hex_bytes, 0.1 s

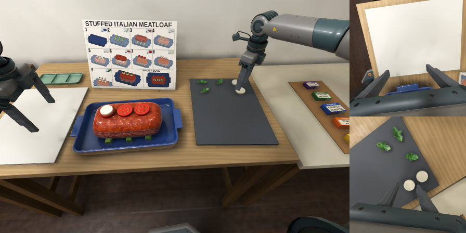R 310 489 614, -1 100 -1, 65 1 76, 59. L -478 449 395, 0 100 0, -7 0 100, 128. Base. Head -9 49. Camera 547, 0 76 65, 100 0 0

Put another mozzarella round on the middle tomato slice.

80080080080080080089780080080080080080000A800800800800800
